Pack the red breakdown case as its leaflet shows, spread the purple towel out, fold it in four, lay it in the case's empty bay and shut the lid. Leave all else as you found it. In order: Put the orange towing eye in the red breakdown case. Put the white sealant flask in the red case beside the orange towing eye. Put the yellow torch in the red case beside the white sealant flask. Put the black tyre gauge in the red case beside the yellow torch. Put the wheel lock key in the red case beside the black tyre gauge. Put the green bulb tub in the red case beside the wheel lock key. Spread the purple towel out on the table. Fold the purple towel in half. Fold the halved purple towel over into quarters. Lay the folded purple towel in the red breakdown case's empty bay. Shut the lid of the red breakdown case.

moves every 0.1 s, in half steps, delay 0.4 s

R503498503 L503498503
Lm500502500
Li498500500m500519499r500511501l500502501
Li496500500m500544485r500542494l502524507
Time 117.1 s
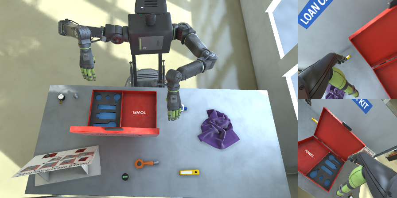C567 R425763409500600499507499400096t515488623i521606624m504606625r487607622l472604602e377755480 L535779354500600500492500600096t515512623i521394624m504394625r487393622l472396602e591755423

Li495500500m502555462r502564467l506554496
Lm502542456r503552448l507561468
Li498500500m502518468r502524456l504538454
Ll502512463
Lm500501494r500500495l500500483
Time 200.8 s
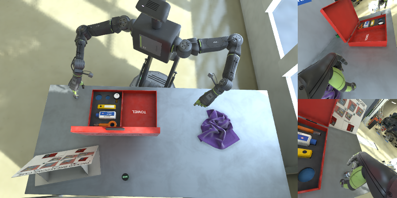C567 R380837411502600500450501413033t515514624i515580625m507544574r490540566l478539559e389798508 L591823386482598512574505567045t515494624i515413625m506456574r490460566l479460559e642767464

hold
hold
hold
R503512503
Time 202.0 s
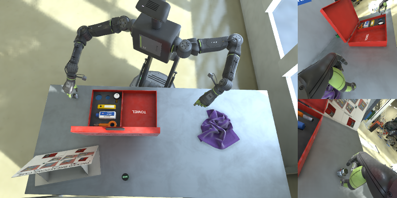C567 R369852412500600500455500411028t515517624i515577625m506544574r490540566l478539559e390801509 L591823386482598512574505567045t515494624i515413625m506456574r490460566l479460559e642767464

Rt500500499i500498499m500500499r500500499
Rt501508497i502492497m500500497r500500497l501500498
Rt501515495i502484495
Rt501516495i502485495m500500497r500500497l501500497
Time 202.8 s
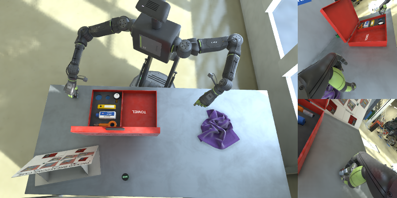C567 R369857412500600500455500411013t515526624i516566625m506544572r490540564l479540558e391802509 L591823386482598512574505567045t515494624i515413625m506456574r490460566l479460559e642767464

R516418499500496500500
R549426498500490500500m500500497r500501497l500501498
R584448496500482500500
R605472495502478499500m500500497l500501498e498492494
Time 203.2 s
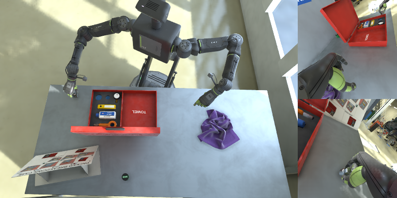C567 R369852412500600500455500411013t515527624i516566625m507544569r490540561l479540555e390801509 L591823386482598512574505567045t515494624i515413625m506456574r490460566l479460559e642767464

R613488494502476499500
R619496493500474500500t502518495m500501498r499501499
R619500495499474498500
R617500495499474498500
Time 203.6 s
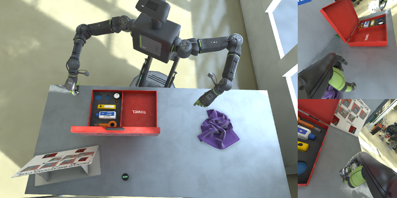C567 R379838411500600500462500407013t515527624i516566625m507544565r490541558l479541553e389797510 L591823386482598512574505567045t515494624i515413625m506456574r490460566l479460559e642767464

R613504494500476500500i502482494r500502499l500500499
R601516496500478500500
R584528496501482498500
R548536499501490498500
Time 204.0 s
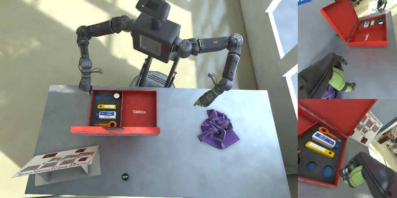C567 R405837409499600500480500402013t515527624i515566625m507545563r490541556l478542551e390799506 L591823386482598512574505567045t515494624i515413625m506456574r490460566l479460559e642767464

R515538500500496500500
R498522501
R497506503
hold
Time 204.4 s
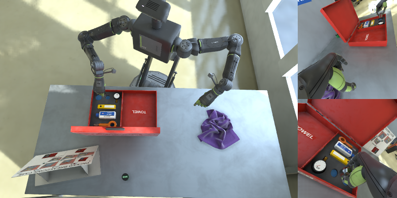C567 R427840408499600500496500400013t515527624i515566625m507545563r490543556l478542551e392804499 L592823386482598512574505567045t515494624i515413625m506456574r490460566l479460559e642767464

hold
R501500502496500499500
R503504503494500500500
R501508504
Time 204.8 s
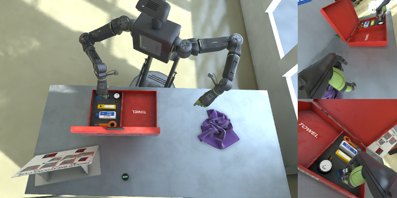C567 R429846408499600501498501400013t515527624i515566625m507545563r490543556l478542551e393807499 L591823386482598512574505567045t515494624i515413625m506456574r490460566l479460559e642767464

R499510502
R498510501e498498501
R500510500
R498510501
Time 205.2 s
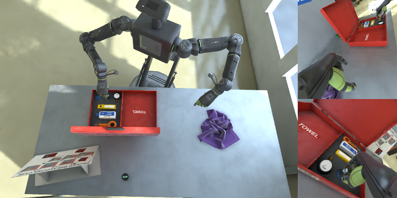C567 R429846408499600498498498400013t515527624i515566625m507545563r490543556l478542551e393807500 L591823386482598512574505567045t515494624i515413625m506456574r490460566l479460559e642767464

R499512502
R501512502
R501510502
R500506500
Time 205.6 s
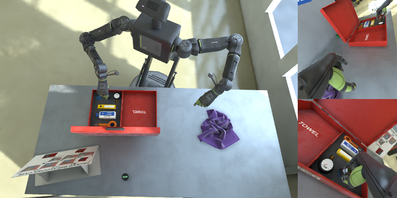C567 R429849408499600498498498400013t515527624i515566625m507545563r490543556l478542551e393808500 L591823386482598512574505567045t515494624i515413625m506456574r490460566l479460559e642767464

R498502501
hold
R499498502
Rt501513496i503486496
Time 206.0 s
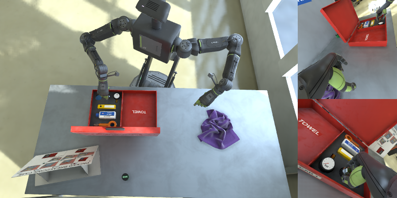C567 R429852408499600498498498400013t515527624i515566625m507545563r490543556l478542551e394809501 L591823386482598512574505567045t515494624i515413625m506456574r490460566l479460559e642767464

Rt500504499i501495499
Rt500499500i500501500
Rt500497500i499503500
Ri499503500
Ri500502500
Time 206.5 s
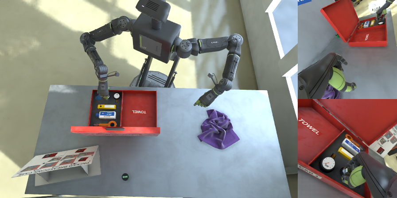C567 R429852408499600498498498400013t515527624i515566625m507545563r490543556l478542551e394809501 L591823386482598512574505567045t515494624i515413625m506456574r490460566l479460559e642767464

R498496501t500499500m500499502r500499501l500499501
R498480501t500498500i500502500m500499506r500499502
R499460502t500494500i500506500m500498507r500498506l500499504
R497442505499500502500t500494501m500499507r500499504
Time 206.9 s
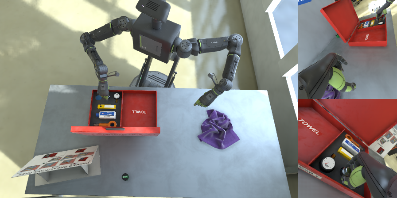C567 R429852408499600498498498400017t515524624i515569625m507545563r490543556l478542551e394809501 L592823386482598512574505567045t515494624i515413625m506456574r490460566l479460559e642767464

R491428511498502501500m500500506r500497505l501499506
R476412526494504500500r500498504
R462400540492506500500l501499504
R456394550489506499500
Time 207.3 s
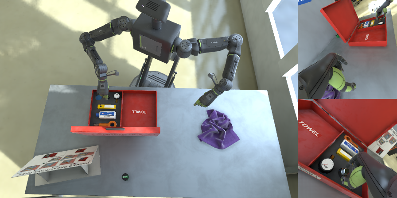C567 R429848408499600498498498400021t515522624i515572625m507543568r490542558l478541552e393807500 L591823386482598512574505567045t515494624i515413625m506456574r490460566l479460559e642767464

R456392550487506499500r500501501
R458396548489508499500r500501501
R461404545491506498500r500501501e498444557
R470426534494504500500r500501501e499456548
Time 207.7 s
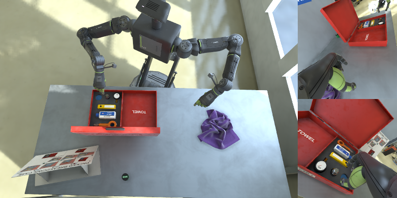C567 R425829413498600494495493400027t515517625i515576625m507543574r490539564l478539558e390799506 L592823386482598512574505567045t515494624i515413625m506456574r490460566l479460559e642767464

R479450521494504500500
R488476510
hold
hold
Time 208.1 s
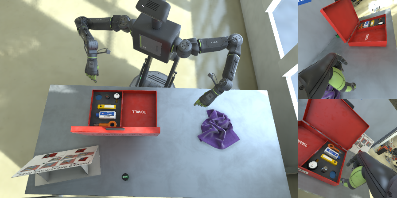C567 R416807424498599485490485402027t515517625i515576625m507543574r490540565l479539559e388786520 L591823386482598512574505567045t515494624i515413625m506456574r490460566l479460559e642767464

R499500498
hold
R499500498
hold
